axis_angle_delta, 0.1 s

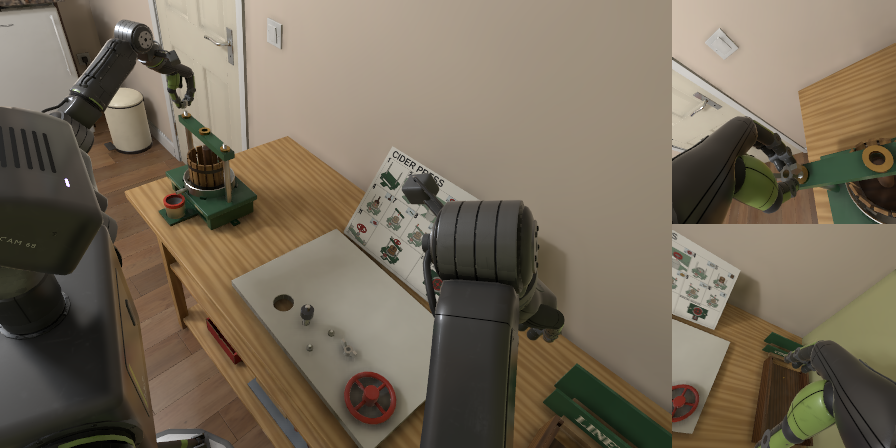R 487 -219 463, 0 0 -100, 100 0 0, 96, tips 15 -12 123, 21 106 124, 4 106 125, -13 107 122, -28 104 102. L 298 766 297, 0 0 -100, -82 -57 0, 11, tips 15 -30 124, 23 -55 125, 7 -58 125, -10 -43 56, -22 -42 51. Base. Camera 172 -366 856, 39 63 -67, 90 -42 12

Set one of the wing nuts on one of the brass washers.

right position: 0.0 0.0 0.0
left position: 0.0 0.0 0.0; gripper: 0.0; thumb: 0.1 -1.5 -0.4; index: -0.1 0.5 -0.2; middle: -0.1 1.0 -0.5; ring: 0.0 0.0 0.0; little: 0.1 0.1 0.0
base: 0.0 0.0 0.0
